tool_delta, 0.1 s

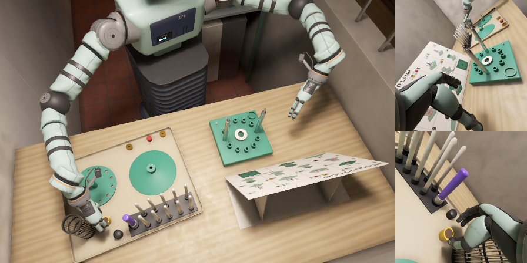R -322 934 167, -1 100 1, 48 1 -88, 34, tips 13 18 104, 20 64 105, 5 65 105. L 354 837 544, -1 100 0, 52 0 86, 81, tips 13 10 103, 18 -89 104, 3 -90 105. Base. Camera 1000, 0 89 46, 100 1 0

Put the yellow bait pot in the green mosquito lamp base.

R500500507500500499508t500494500i501503500m500502500 L470497535500499524500 B500500500
